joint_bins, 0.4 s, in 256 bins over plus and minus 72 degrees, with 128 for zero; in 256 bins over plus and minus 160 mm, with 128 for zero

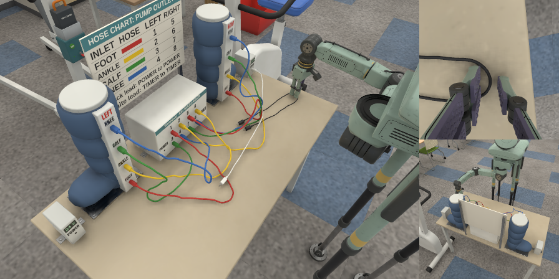R joints 100 82 -87 97 83 -93 9, 558 -413 22, 0 0 -100, -22 -98 0, 21. Torso joints 619. Base. Camera 274 703 913, 37 -54 -76, -81 -58 2

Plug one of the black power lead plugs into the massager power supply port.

128 128 128 129 128 128 129 68 128 128 128 128
